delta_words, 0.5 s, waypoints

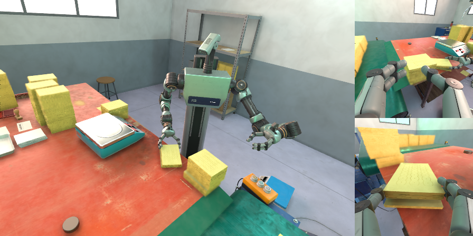R 18 770 967, 14 30 -94, -98 -7 -17, 105, tips 0 -63 145, 12 57 147, -12 63 146. L 426 551 764, -93 25 -28, -29 0 96, 30, tips 0 24 146, 12 -23 147, -12 -23 147. Camera 1591, 4 50 87, 100 -9 0

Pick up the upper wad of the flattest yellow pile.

R left 1 down 1 near 1 close 20t500509502i500496501m500490502 L right 0 open 1t500500500i500500500m500500500
